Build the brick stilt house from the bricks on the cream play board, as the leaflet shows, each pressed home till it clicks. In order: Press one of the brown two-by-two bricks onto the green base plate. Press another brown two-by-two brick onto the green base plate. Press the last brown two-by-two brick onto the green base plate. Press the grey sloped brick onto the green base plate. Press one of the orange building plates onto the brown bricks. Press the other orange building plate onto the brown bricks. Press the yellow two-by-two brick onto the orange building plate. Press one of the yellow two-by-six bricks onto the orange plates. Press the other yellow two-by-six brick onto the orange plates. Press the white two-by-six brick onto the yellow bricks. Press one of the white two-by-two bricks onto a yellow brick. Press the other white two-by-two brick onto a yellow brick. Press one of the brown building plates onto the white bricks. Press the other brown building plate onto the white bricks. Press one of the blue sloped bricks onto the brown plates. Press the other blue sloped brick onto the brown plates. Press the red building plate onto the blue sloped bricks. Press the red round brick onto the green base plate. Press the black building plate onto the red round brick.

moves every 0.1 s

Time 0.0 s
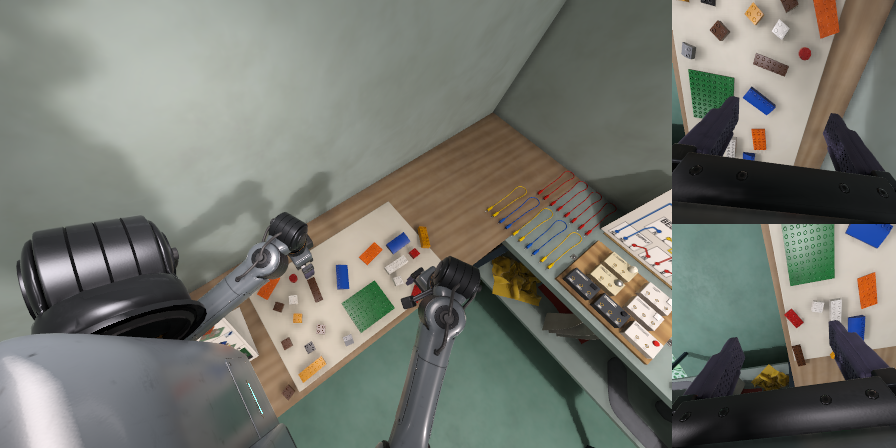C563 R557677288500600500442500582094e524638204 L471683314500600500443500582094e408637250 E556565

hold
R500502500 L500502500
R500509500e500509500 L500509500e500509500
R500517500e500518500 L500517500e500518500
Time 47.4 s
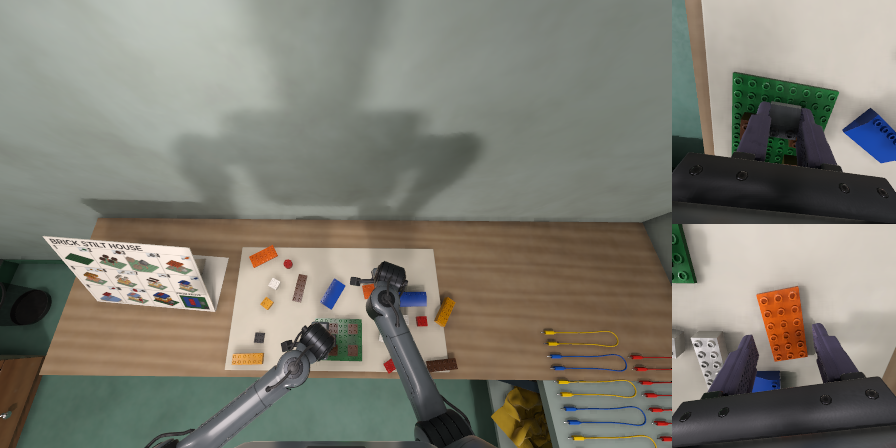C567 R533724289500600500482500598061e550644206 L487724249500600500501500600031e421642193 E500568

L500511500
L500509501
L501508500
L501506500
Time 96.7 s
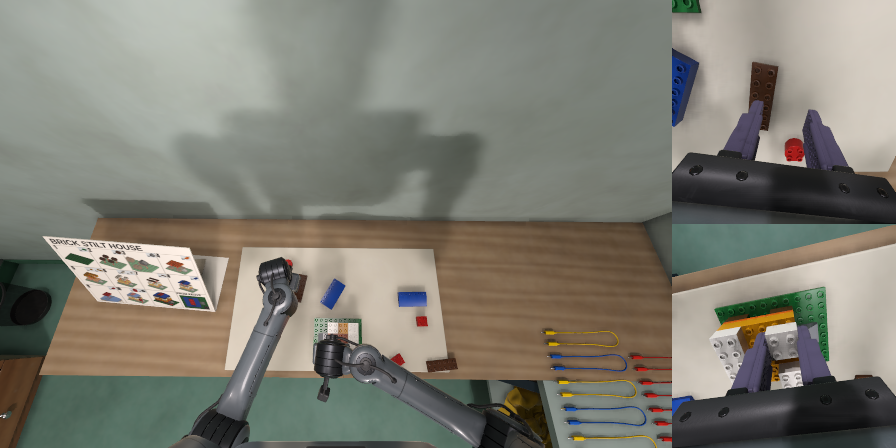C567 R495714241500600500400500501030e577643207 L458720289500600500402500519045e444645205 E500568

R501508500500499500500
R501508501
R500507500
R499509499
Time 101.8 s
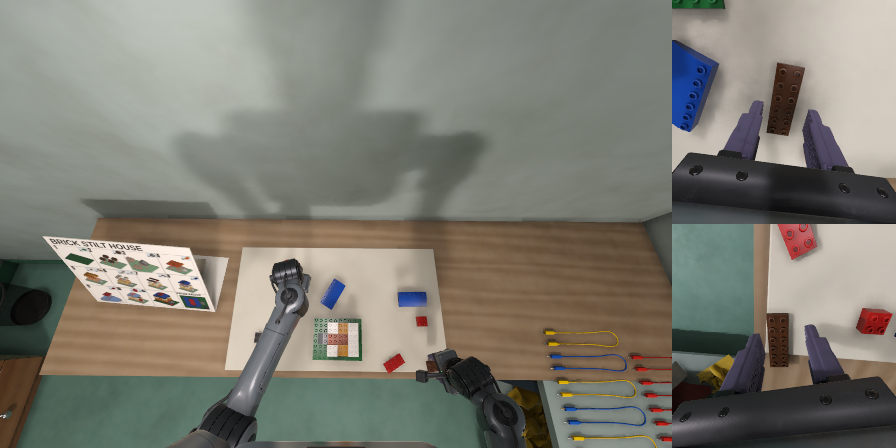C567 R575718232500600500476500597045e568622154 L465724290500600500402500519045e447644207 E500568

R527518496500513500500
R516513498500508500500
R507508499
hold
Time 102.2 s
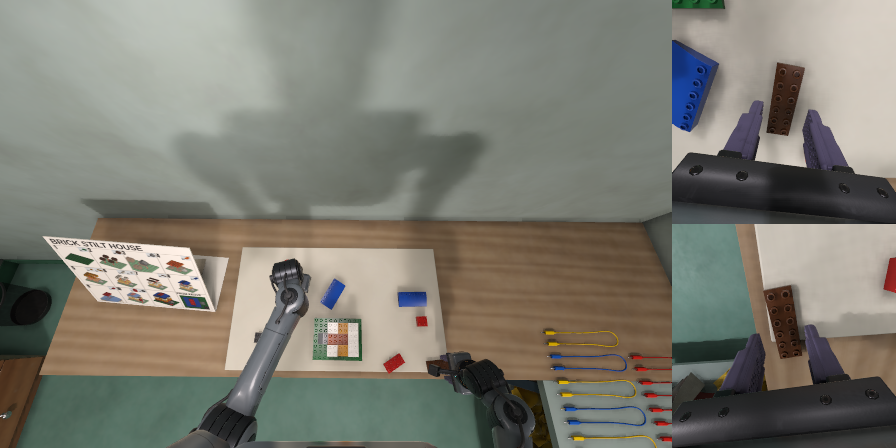C567 R583723230500600500489500599045e566624156 L465724290500600500402500519045e447644207 E500568

hold
hold
L500510500
L501519499
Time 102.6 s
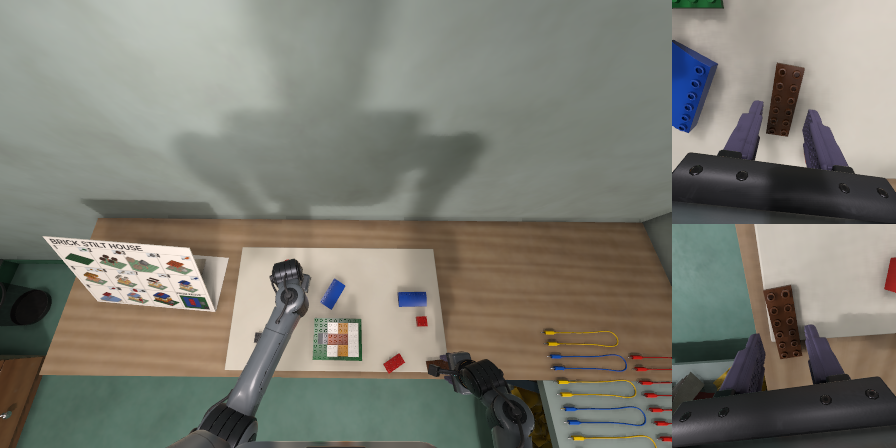C567 R583724230500600500489500599045e566624156 L465725290500600500402500519045e448644207 E500568

L501518499
L500514500
L500509501
L500504500
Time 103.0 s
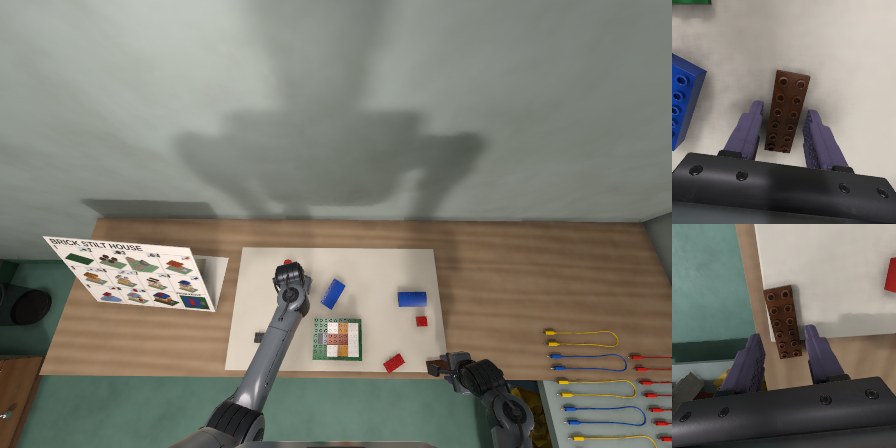C567 R583724230500600500489500599045e566624156 L466732289500600499402500519045e451644209 E500568

hold
hold
L500500500500500500460
L500501500500500500460
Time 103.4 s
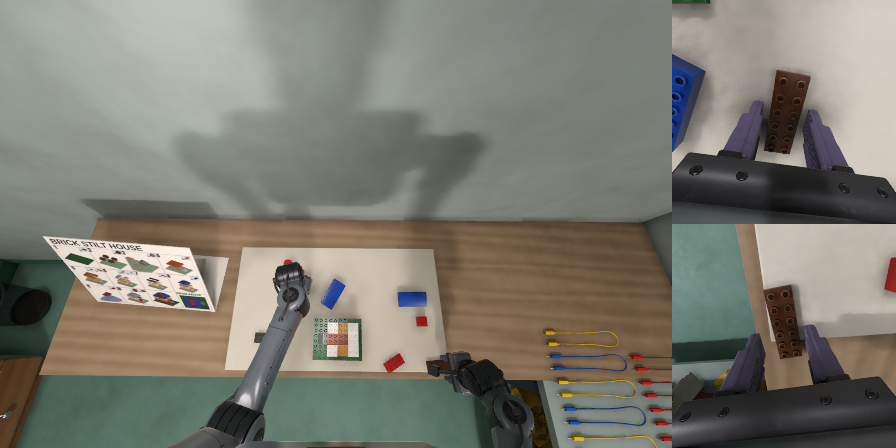C567 R583724230500600500489500599045e566624156 L466732289500600500402500519045e451644209 E500568

L500501500500500500460
L500500500500500500460
L500500500500500500469
hold
L500500500
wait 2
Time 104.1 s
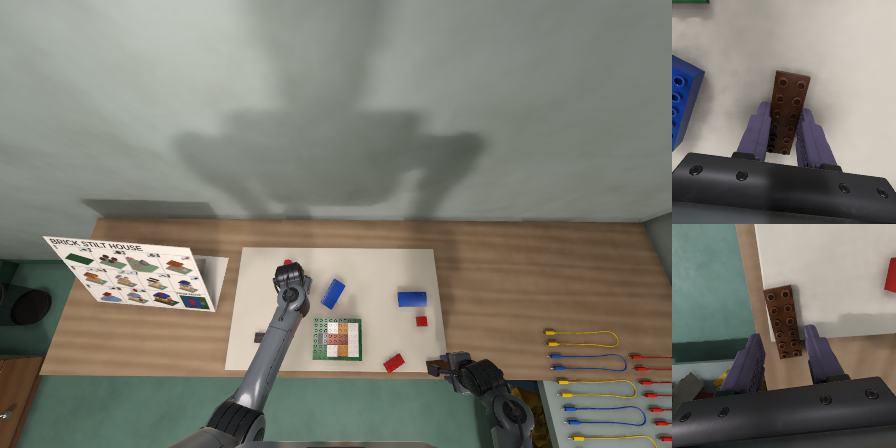C567 R583724230500600500489500599045e566624156 L466732289500600500402500519031e451644209 E500568

L500489500
L500477500
L499465500
L503459497500503500500
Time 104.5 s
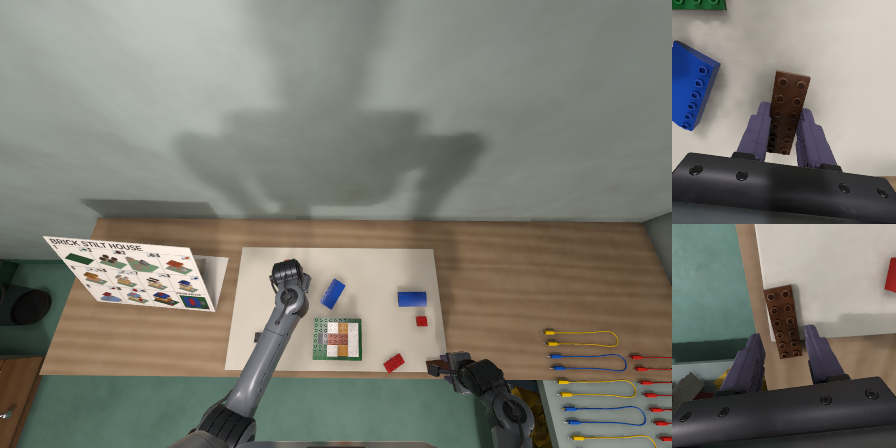C567 R583724230500600500489500599045e566624156 L466723289500600500402500519031e447644207 E500568

L515470486500516500500
L527486475499529500500
L534494470499535500500
L534494471500536500500
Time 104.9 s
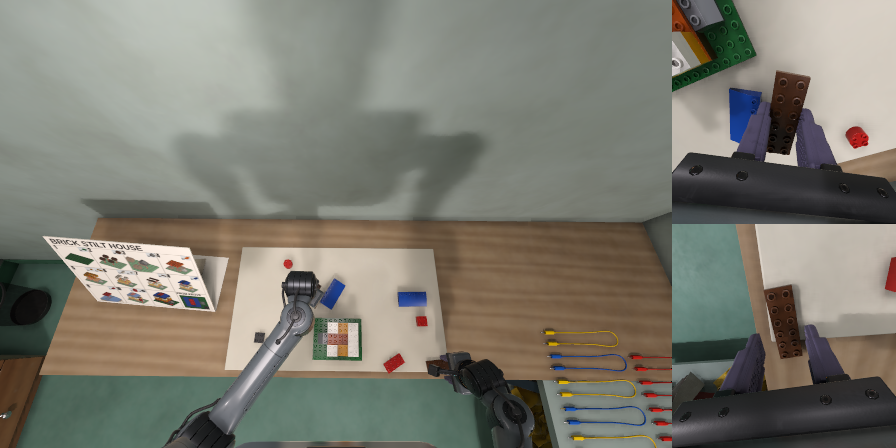C567 R584724230500600500489500599045e566624156 L478714279499600500419499559031e437645203 E500568

L532494471500535500500
L533495471500535499500
L534495471499535499500
L533495472499534500500
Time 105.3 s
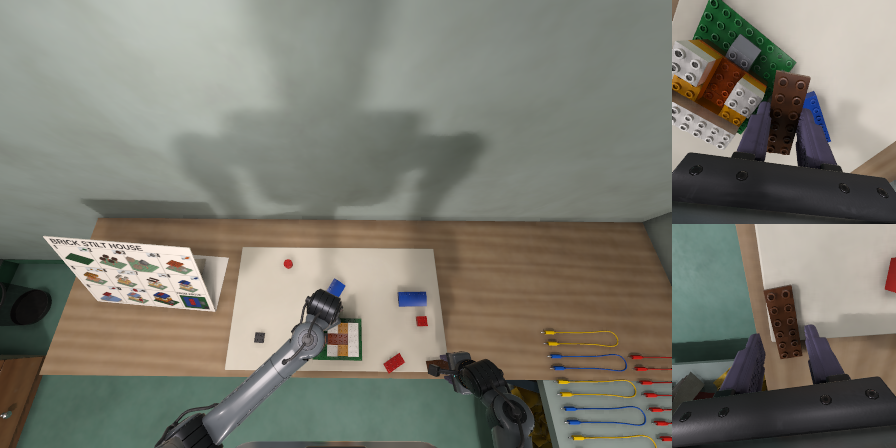C567 R583724230500600500489500599045e566624156 L493711266500600500461500592031e431644202 E500568

L529496475500531500500
L525497478500527499500
L519498484500520499500
L512499490500513500500
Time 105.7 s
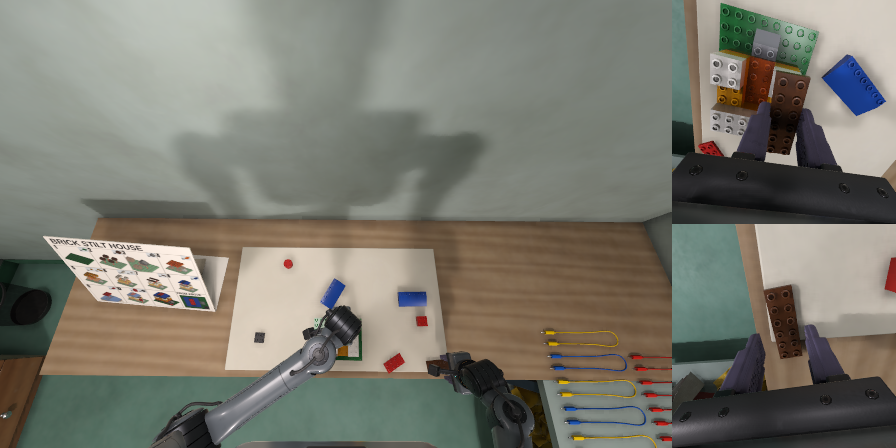C567 R584724230500600500489500599045e566624156 L502710258500600501497499600031e430644205 E500568

L505501495500506500500
L502503499
R500500500 L500503500
hold
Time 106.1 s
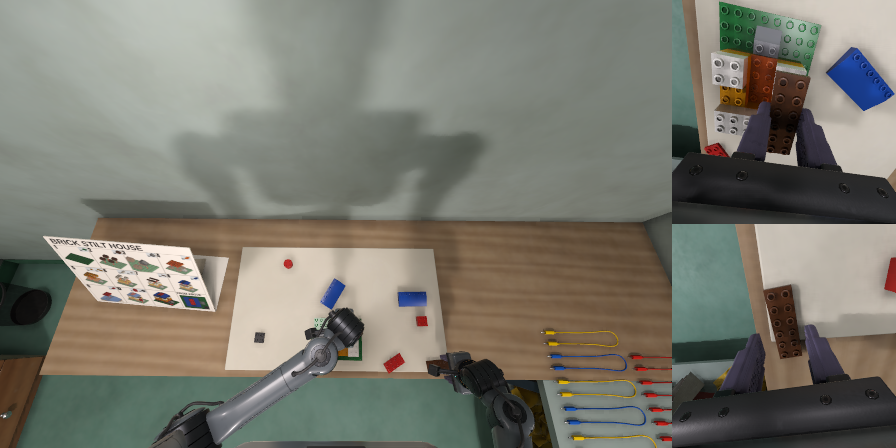C567 R584724231500600500489500599045e566624156 L503711257500600500500500600031e430645205 E500568

hold
L500500500
hold
L500504500
L500508499
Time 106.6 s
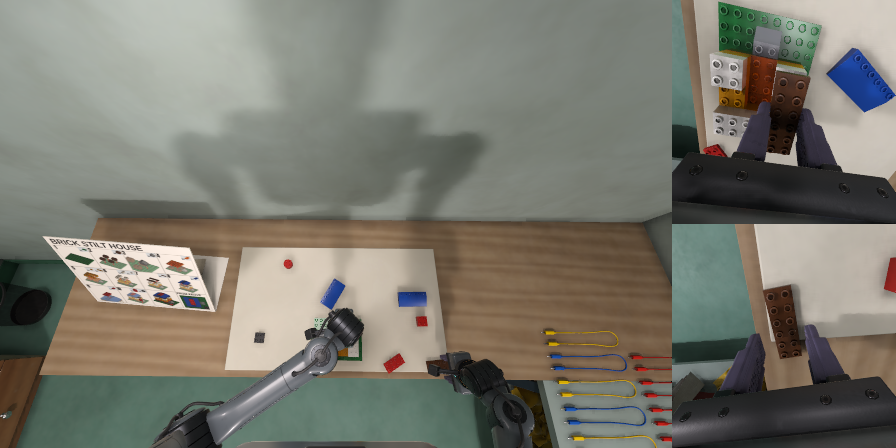C567 R583724231500600500489500599045e566624156 L503712257500600500500500600031e431645205 E500568

L500508499
L500506500
L499507500
L500509500
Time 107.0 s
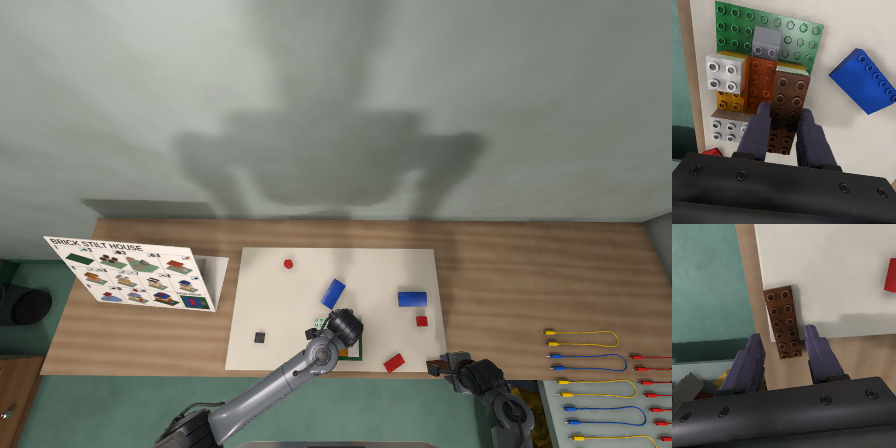C567 R583724230500600500489500599045e566624156 L503714257500600500500500600031e431645204 E500568

L500512500
L500512500
L500511500
hold
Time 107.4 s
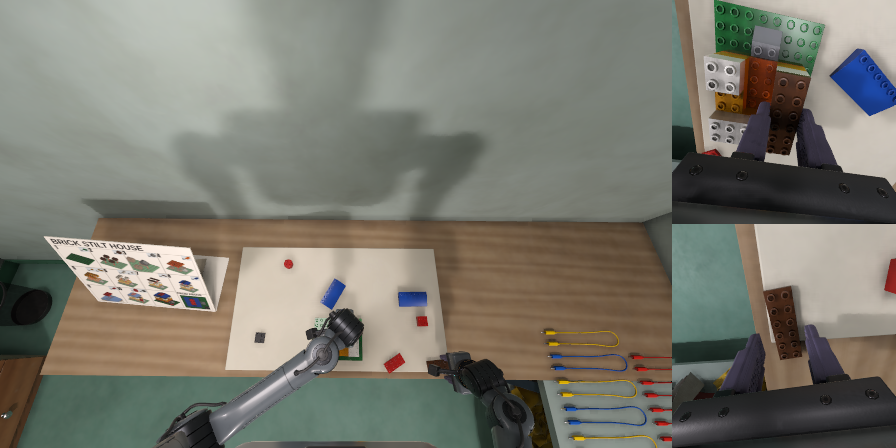C567 R583724230500600500489500599045e566624156 L503715257500600500500500600031e432645204 E500568

hold
R500508501 L500506500
R499517501 L500502500
R499518501 L500501500
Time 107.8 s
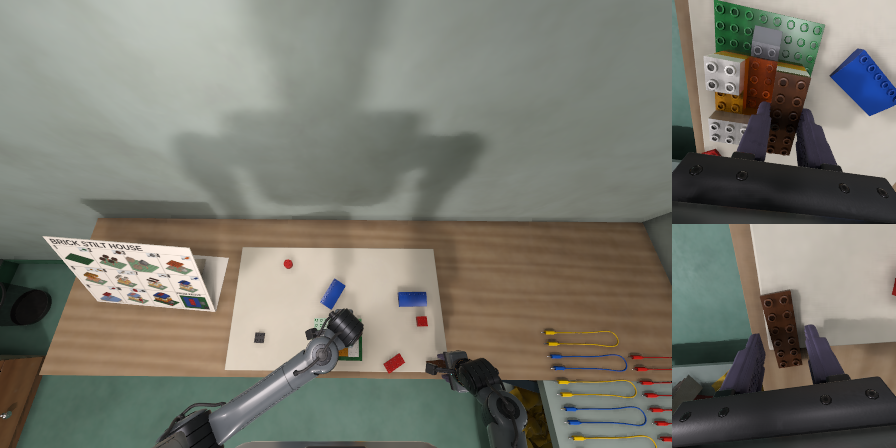C567 R583729231500600500489500599045e567625158 L503715257500600500500500600031e432645204 E500568

R500514500
R500508500
R500504500
hold
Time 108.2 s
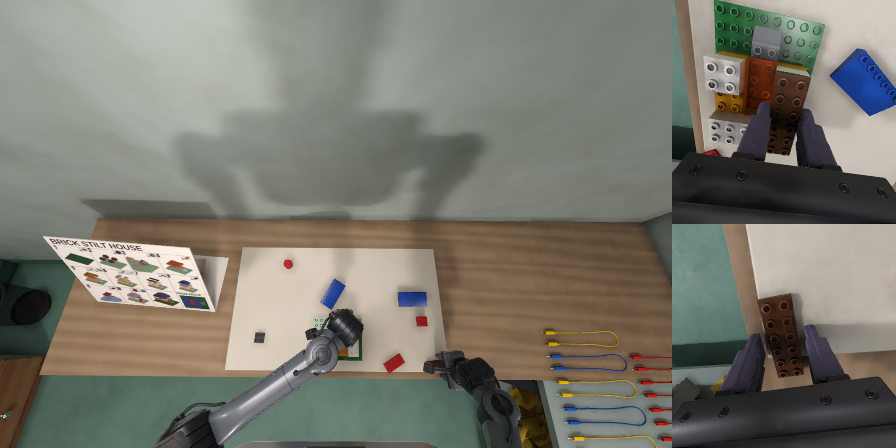C567 R583732231500600500489500599045e569626159 L503715257500600500500500600031e432645204 E500568

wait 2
R500500500500500500460 L500501500500500500510
R500501500500500500460 L500501500500500500508
R500501500500500500460
hold
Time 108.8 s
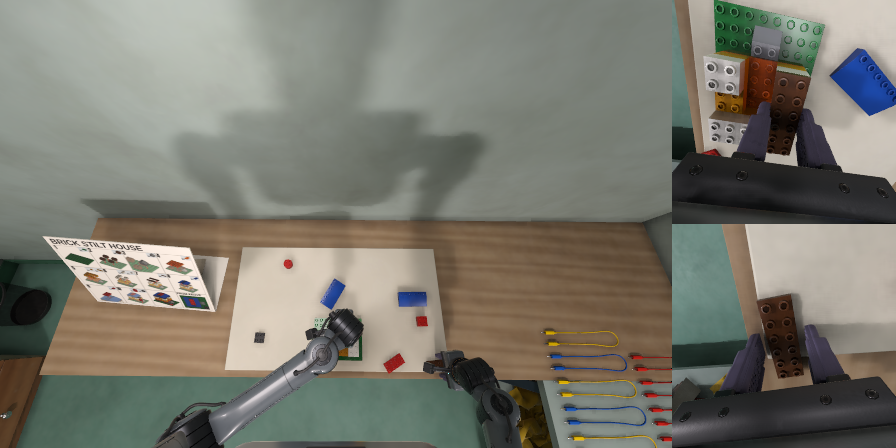C567 R583732231500600500489500599045e569626159 L503715257500600500500500600031e432645204 E500568

hold
R500500499500500500465
hold
R500500500
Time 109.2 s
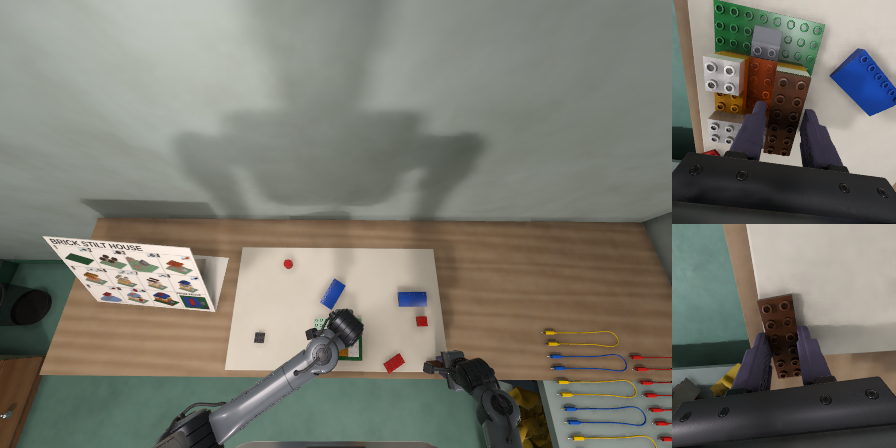C567 R583732231500600500489500599031e569626159 L503715257500600500500500600039e432645204 E500568

hold
hold
hold
R500489500 L500489500
R499475500e495494491 L499478502500498500500
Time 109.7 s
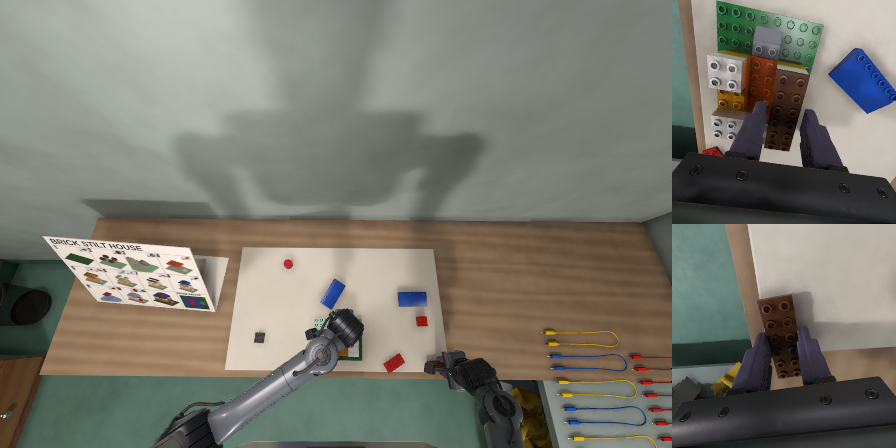C567 R583729231500600500489500599031e568626158 L503712257500600500500500600039e431645205 E500568

R496463501 L491473512500491500500
R490456501 L483475524500483500523
R474457504500501500500 L474485536500476500500
R458465506500502500500e494487487 L470498542500472500500
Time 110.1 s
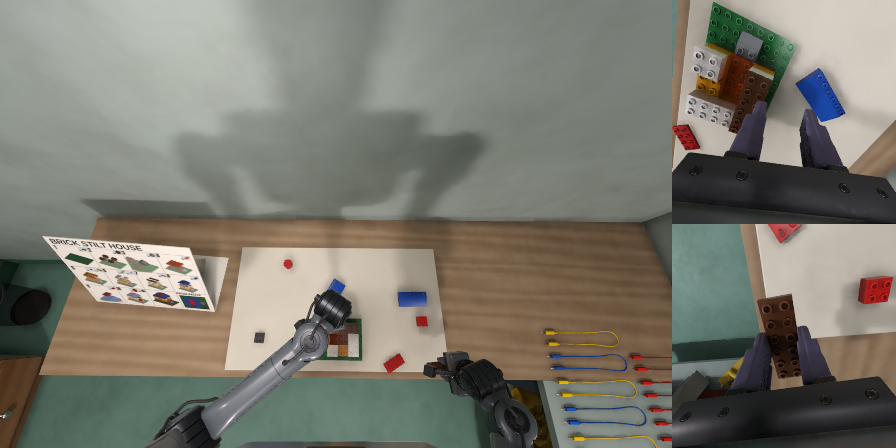C567 R577712232500600501490499599031e560622153 L496704267500600501476499597039e430645206 E500568

R448476509500502500500e531486488 L469507543500470500500
R444485510500502500500e564493501 L470512543500470500500
R441492509500503501500e577504524 L471515543500471500500
R440497507e568516546 L471517541500472500500
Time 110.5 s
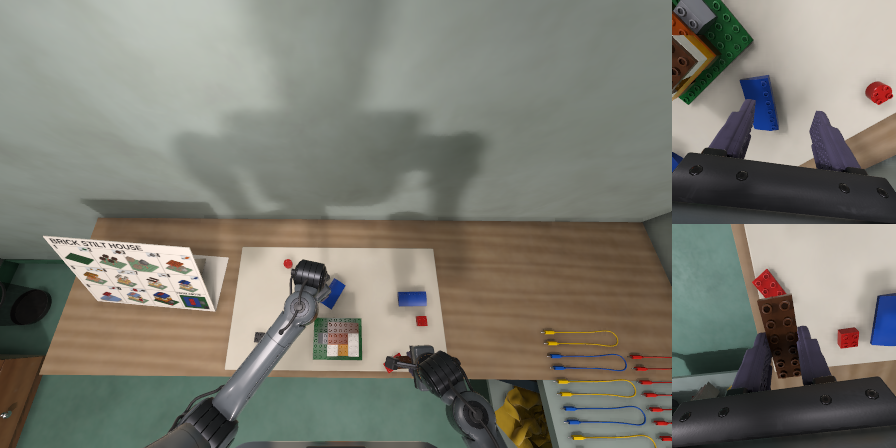C567 R550705235500600500494500600031e584620156 L481709288501600500432501573062e437645209 E500568

R440501507500502501500e546525560 L474520536500476500500e523499518
R439503507500503501500 L478522530500480501500
R440505508500503500500 L485520520501486501500
R440507509 L492516511501492501500
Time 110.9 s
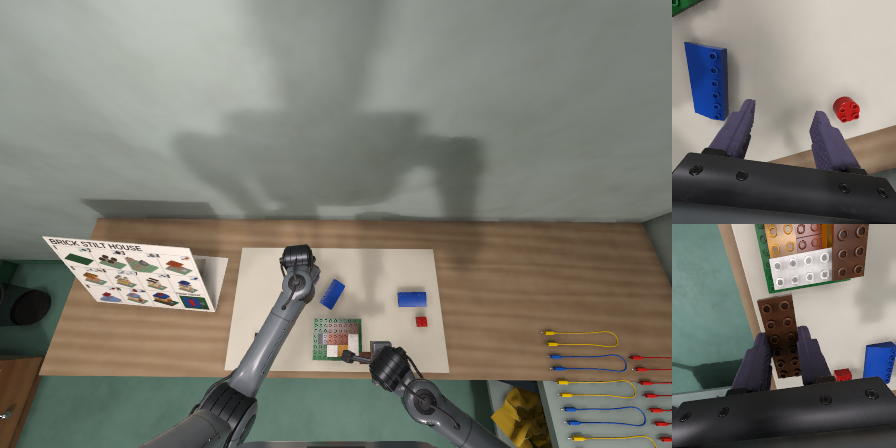C567 R524706238501600501498499600031e598631185 L472718299500600500415500552062e446644216 E500568

R444508508499502501500 L497510503
R451507507
R464506506500501501500
R477505504 L500500500
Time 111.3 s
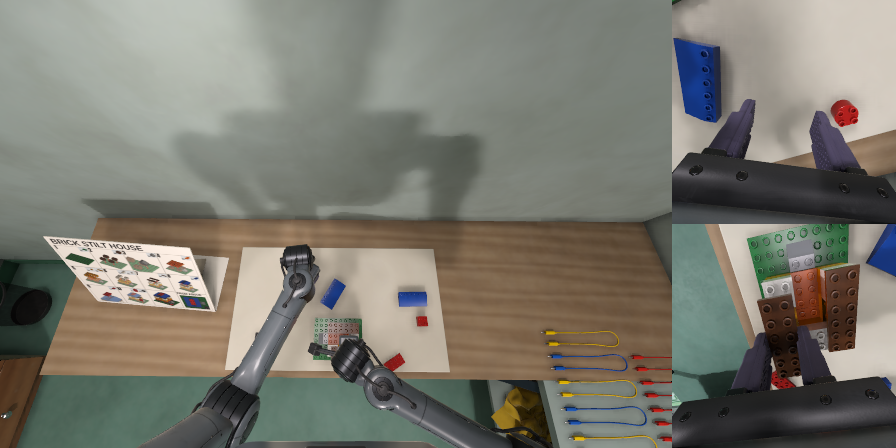C567 R506709240500600500500500600031e585640198 L472720299500600500414500551062e447644217 E500568

R489505502
R497504501
R500502501
hold
hold
